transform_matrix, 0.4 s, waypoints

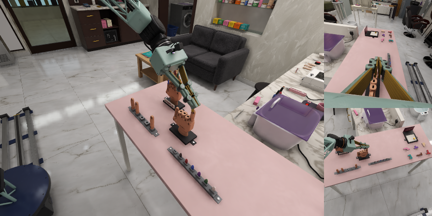R 958 -624 1039, 2 -80 -60, -100 -1 -2, 1. Camera 571 -895 1395, 49 58 -65, 79 -62 3
matrix: -0.010 -1.000 0.017 0.958 -0.595 -0.008 -0.803 -0.624 0.803 -0.018 -0.595 1.039; gripper: 0.001

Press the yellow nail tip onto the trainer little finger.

matrix: -0.007 -1.000 0.013 0.958 -0.598 -0.006 -0.801 -0.625 0.801 -0.014 -0.598 1.036; gripper: 0.000
